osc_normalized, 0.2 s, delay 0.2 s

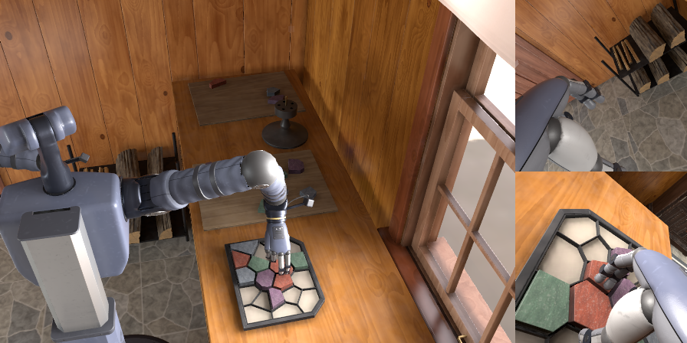R 16 -581 870, 0 0 -100, -99 10 0, 59, tips 14 7 124, 23 82 125, 6 81 126, -10 43 56, -22 42 51. L 412 84 946, 0 0 -100, -99 -15 0, 85, tips 15 3 125, 24 -97 125, 6 -97 126, -10 -40 66, -21 -39 59. Base. Camera -1027 -313 2143, 75 -14 -64, -18 -98 0

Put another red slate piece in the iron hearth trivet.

[0.043, 0.020, 0.061, -0.001, 0.000, 0.056, -0.35, 0.000, 0.000, 0.000, 0.000, 0.000, 0.000, 0.000, 0.000, 0.000, -0.006, 0.006, 0.016, -0.005, 0.001, -0.005, 0.000, 0.000, 0.000, 0.000, 0.000, 0.000, -0.78, 0.000, 0.000, 0.000, 0.000, 0.000, 0.000, 0.000, 0.000, 0.000, 0.000, 0.000, 0.000, 0.000, 0.000, 0.000, 0.000, 0.000, 0.000]
